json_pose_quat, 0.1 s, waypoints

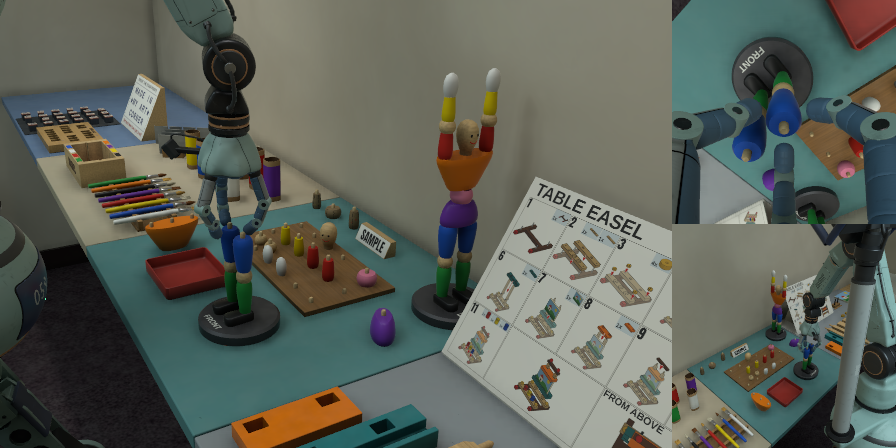R 363 15 170, -3 2 -100, 75 66 -1, 41, tips 0 -28 147, 25 14 147, -24 14 147. Base. Camera 318 -963 593, 20 90 -40, 98 -20 2
{"arm": {"position": [0.363, 0.015, 0.170], "rotation": [0.017, -0.410, -0.912, -0.003], "gripper": 0.041, "thumb": [0.000, -0.028, 0.147], "index": [0.025, 0.014, 0.147], "middle": [-0.024, 0.014, 0.147]}, "base": [0.000, 0.000, 0.000]}

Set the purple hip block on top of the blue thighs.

{"arm": {"position": [0.363, 0.015, 0.192], "index": [0.025, 0.015, 0.147], "middle": [-0.025, 0.015, 0.147]}, "base": [0.000, 0.001, 0.000]}
